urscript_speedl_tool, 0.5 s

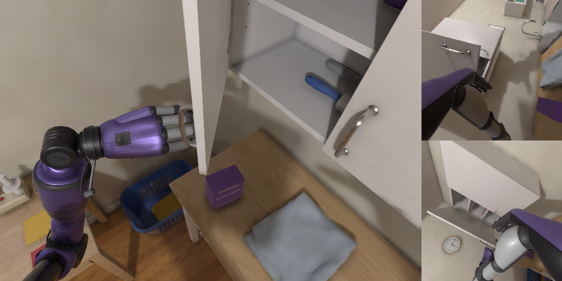R 146 306 -137, -78 -11 62, 62 6 78, 168, tips 26 -19 216, 37 182 218, 7 183 219, -22 184 213, -49 181 180. L -97 622 487, 57 60 56, -81 54 24, 163, tips 27 14 217, 37 -172 221, 7 -178 220, -22 -179 213, -49 -178 182. Camera 1919, -1 79 62, 100 1 0

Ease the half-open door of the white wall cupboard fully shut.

speedl(in_tool([0.000, 0.000, 0.000, 0.00, 0.00, 0.00]), a=5) # right
rq_move(0) # right
set_thumb([0.000, 0.000, 0.000]) # right
set_index([0.000, 0.000, 0.000]) # right
set_middle([0.000, 0.000, 0.000]) # right
set_ring([0.000, 0.000, 0.000]) # right
set_little([0.000, 0.000, 0.000]) # right
speedl(in_tool([-0.112, -0.034, -0.165, 0.63, 0.25, -0.16]), a=5) # left
rq_move(7) # left
set_thumb([0.000, 0.000, 0.000]) # left
set_index([0.000, 0.000, 0.000]) # left
set_middle([0.000, 0.000, 0.000]) # left
set_ring([0.000, 0.000, 0.000]) # left
set_little([0.000, 0.000, 0.000]) # left
